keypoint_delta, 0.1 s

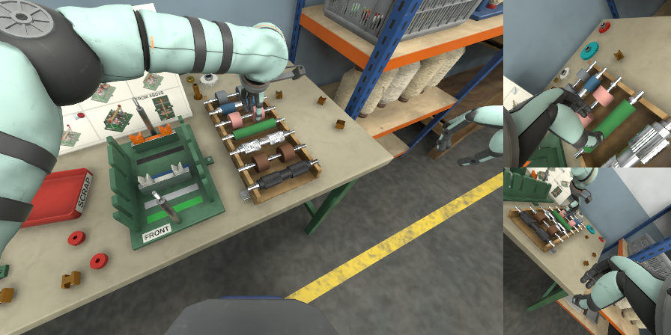R 348 272 215, 0 100 0, -41 0 91, 23, tips 13 22 105, 18 57 106, 3 57 105. L 5 368 428, 7 99 -15, 42 -16 -89, 37, tips 13 -15 104, 18 -64 105, 3 -64 105. Base. Head 0 42. Camera 460, 0 83 56, 100 0 0

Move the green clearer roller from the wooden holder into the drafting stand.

R500500500502500496498500504t501500500 L502506500502498499502499499t500501500i500500500m500500500 B500500500 E500499
